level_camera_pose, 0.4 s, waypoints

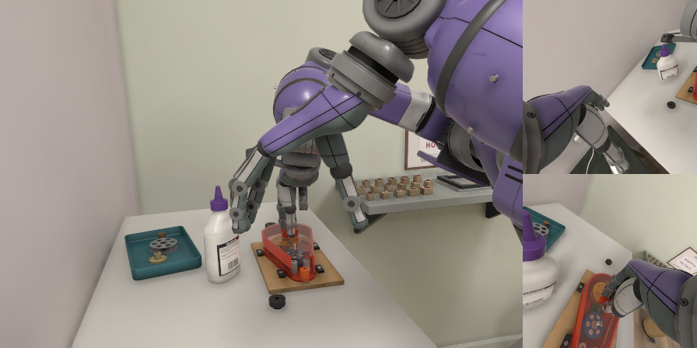R 38 291 773, 0 100 0, -6 0 100, 7, tips 15 35 125, 25 56 126, 7 59 125, -10 43 56. L 34 153 435, 0 100 0, 98 0 -20, 96, tips 15 12 123, 21 -106 124, 4 -106 125, -13 -107 122. Base. Camera 1261, -1 23 97, 100 5 0
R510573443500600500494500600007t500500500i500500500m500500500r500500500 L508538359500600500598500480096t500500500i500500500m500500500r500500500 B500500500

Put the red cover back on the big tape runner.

R510574443500600500494500600000t502511497i498493498m499496498r500499500 L509538359 B500501500
